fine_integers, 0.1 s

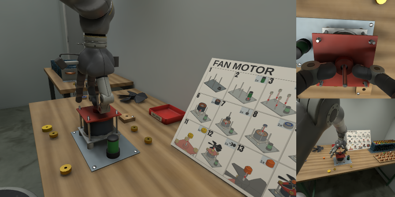R 447 -408 907, 0 3 -100, 13 99 3, 24, tips 0 -27 158, 30 100 174, 0 20 160, -30 107 171. Camera 223 -852 1111, 66 67 -33, 73 -69 5
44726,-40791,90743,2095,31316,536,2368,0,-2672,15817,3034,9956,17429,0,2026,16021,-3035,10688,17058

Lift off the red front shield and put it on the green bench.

44732,-40802,93730,2106,31307,526,910,0,-1609,15278,3034,9556,17629,0,418,15187,-3034,10088,17358
